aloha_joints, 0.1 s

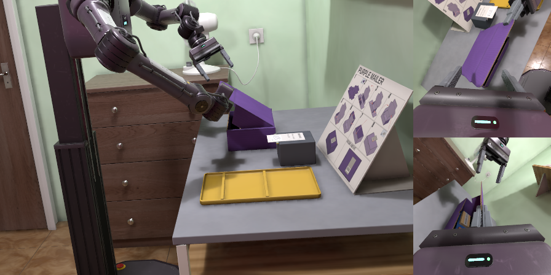R joints 46 58 -90 91 2 50 -8, 448 -79 191, 10 99 -5, 56 -1 83, 2. L joints 38 64 -53 134 -50 -32 58, 432 102 247, 50 -43 -75, -86 -36 -37, 94. Torso joints 900. Base. Camera 523 -1803 567, -8 95 -29, 99 6 -9
[0.657, 1.123, -0.920, 2.344, -0.881, -0.565, 1.011, 0.86, 0.805, 1.004, -1.569, 1.587, 0.041, 0.881, -0.142, 0.02, 0.900, 0.000, 0.000, 0.000]

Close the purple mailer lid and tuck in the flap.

[0.835, 0.944, -0.935, 2.262, -1.243, -0.511, 1.164, 0.91, 0.805, 1.007, -1.569, 1.590, 0.040, 0.871, -0.139, 0.00, 0.900, 0.000, 0.000, 0.000]
